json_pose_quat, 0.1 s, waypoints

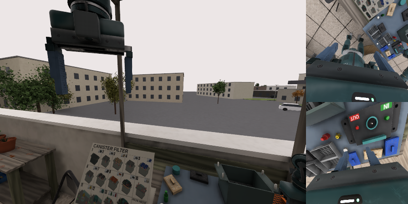R 238 -585 157, -8 6 -100, -63 -78 0, 52. L 352 20 607, 0 0 -100, 0 -100 0, 110. Base. Camera 118 -27 607, 95 -29 -14, -29 -96 0
{"right": {"position": [0.238, -0.585, 0.157], "rotation": [0.017, -0.942, 0.333, 0.046], "gripper": 0.052}, "left": {"position": [0.352, 0.020, 0.607], "rotation": [0.000, 1.000, 0.000, 0.000], "gripper": 0.110}, "base": [0.000, 0.000, 0.000]}

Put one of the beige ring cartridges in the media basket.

{"right": {"position": [0.137, -0.566, 0.110], "rotation": [0.028, -0.932, 0.356, 0.072]}}
